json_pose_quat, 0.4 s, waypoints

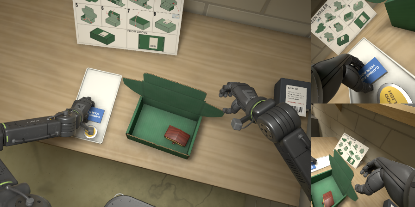R 531 -108 1201, -10 32 -94, 89 46 6, 30, tips 13 18 104, 17 61 105, 3 61 105, -11 61 102, -23 63 92. L 437 334 837, 0 0 -100, -99 -13 0, 52, tips 13 -10 106, 18 -74 106, 3 -76 105, -10 -75 102, -23 -75 92. Base. Camera 194 -38 2043, 30 12 -95, 37 -93 0
{"right": {"position": [0.531, -0.108, 1.201], "rotation": [0.126, -0.507, -0.845, -0.113], "gripper": 0.030, "thumb": [0.013, 0.018, 0.104], "index": [0.017, 0.061, 0.105], "middle": [0.003, 0.061, 0.105], "ring": [-0.011, 0.061, 0.102], "little": [-0.023, 0.063, 0.092]}, "left": {"position": [0.437, 0.334, 0.837], "rotation": [0.003, 0.751, -0.660, 0.000], "gripper": 0.052, "thumb": [0.013, -0.010, 0.106], "index": [0.018, -0.074, 0.106], "middle": [0.003, -0.076, 0.105], "ring": [-0.010, -0.075, 0.102], "little": [-0.023, -0.075, 0.092]}, "base": [0.000, 0.000, 0.000]}

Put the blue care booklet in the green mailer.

{"right": {"thumb": [0.013, 0.018, 0.105], "index": [0.017, 0.060, 0.105]}, "left": {"position": [0.438, 0.333, 0.846], "rotation": [0.002, 0.751, -0.660, 0.006], "gripper": 0.035, "thumb": [0.014, -0.026, 0.102], "index": [0.018, -0.063, 0.105], "middle": [0.003, -0.069, 0.105], "ring": [-0.010, -0.073, 0.102], "little": [-0.023, -0.070, 0.092]}}
